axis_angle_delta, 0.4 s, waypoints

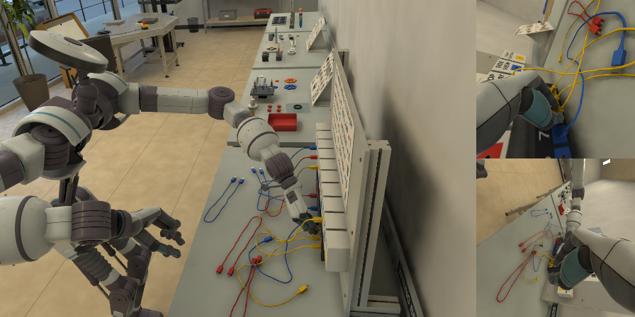R 532 -475 1144, 65 4 -76, 1 100 6, 8, tips 21 38 153, 23 79 155, 8 54 93. L 903 -112 912, 59 1 -81, -9 99 -6, 1, tips 25 -42 153, 25 -70 155, 9 -56 79. Base. Camera 837 -1181 1830, -15 85 -50, 99 14 -6

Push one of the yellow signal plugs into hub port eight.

right position: 0.4 0.0 -0.2; rotation: -0.23 0.97 -0.10 0.3; gripper: 0.9; thumb: 0.0 0.0 0.0; index: 0.0 0.0 0.0; middle: 0.0 0.0 0.0
left position: 1.6 0.1 -0.5; rotation: 0.12 -0.51 -0.85 0.4; gripper: 0.0; thumb: -0.1 -2.2 -0.7; index: 0.3 2.0 -0.8; middle: 0.0 0.0 0.0
base: 0.0 0.0 0.0
